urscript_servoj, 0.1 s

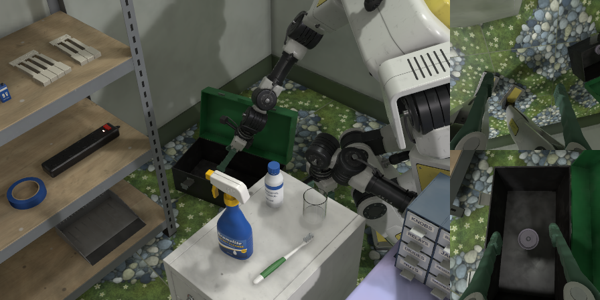R joints 75 39 -80 68 -7 -38 -78, 631 -411 166, 47 -16 -87, -33 -94 0, 98. L joints 30 4 -41 124 5 -105 59, 341 48 383, -4 -16 -99, 40 -91 13, 124. Torso joints 92. Camera 565 1216 1661, 3 -75 -67, -100 2 -7
servoj([1.3015, 0.6878, -1.3950, 1.1899, -0.1143, -0.6688, -1.3597]) # right
rq_move(53) # right
servoj([0.5186, 0.0755, -0.7131, 2.1678, 0.0850, -1.8306, 1.0267]) # left
rq_move(0) # left
set_torso([0.092])

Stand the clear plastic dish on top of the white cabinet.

servoj([1.2973, 0.6869, -1.3879, 1.1908, -0.1127, -0.6700, -1.3660]) # right
servoj([0.5183, 0.0751, -0.7123, 2.1687, 0.0821, -1.8310, 1.0287]) # left
set_torso([0.090])
